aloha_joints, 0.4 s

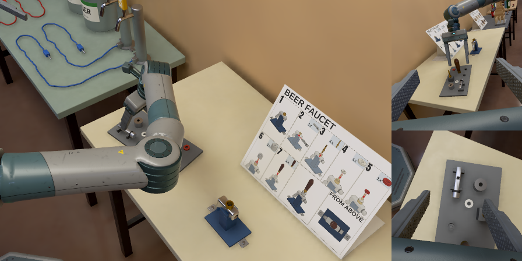R joints 81 28 -91 91 -81 67 -44, 617 -22 130, -10 41 -91, 97 22 0, 88. L joints -22 50 43 125 129 -69 122, 408 357 329, 43 -89 -15, -90 -42 -9, 128. Torso joints 805. Base. Camera 143 -991 1209, 40 55 -73, 81 -59 0
[-0.383, 0.871, 0.749, 2.176, 2.259, -1.205, 2.137, 1.00, 1.415, 0.493, -1.581, 1.590, -1.414, 1.163, -0.768, 0.69, 0.805, 0.000, 0.000, 0.000]

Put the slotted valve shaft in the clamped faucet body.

[-0.383, 0.871, 0.749, 2.176, 2.259, -1.205, 2.137, 1.00, 1.416, 0.490, -1.581, 1.586, -1.413, 1.165, -0.768, 0.16, 0.805, 0.000, 0.000, 0.000]
